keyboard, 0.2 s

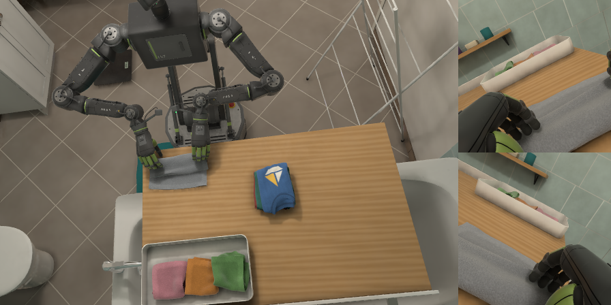R -445 1363 535, 27 91 -31, 11 -34 -93, 46, tips 15 17 124, 21 77 125, 4 78 125, -13 78 122, -27 80 110. L -291 1363 559, -19 92 -35, -10 34 94, 46, tips 15 -16 125, 21 -77 125, 4 -78 125, -12 -78 122, -27 -80 110. Base. Camera 2248, -10 92 38, 99 11 0

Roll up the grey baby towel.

R> f5 L> f4 x1
